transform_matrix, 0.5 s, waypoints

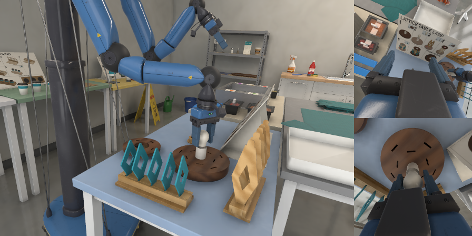R 548 -184 101, 0 0 -100, 70 71 0, 54. L 582 200 435, 65 -2 -76, -3 -100 0, 94. Camera 580 -894 409, -17 94 -31, 98 20 7
right matrix: -0.715 0.699 0.001 0.548 0.699 0.715 0.002 -0.184 0.001 0.003 -1.000 0.101; gripper: 0.054
left matrix: 0.757 -0.030 0.653 0.582 -0.021 -1.000 -0.021 0.200 0.653 0.002 -0.757 0.435; gripper: 0.094

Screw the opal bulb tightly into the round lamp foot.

right matrix: -0.637 0.771 0.000 0.548 0.771 0.637 0.001 -0.184 0.001 0.001 -1.000 0.101; gripper: 0.039
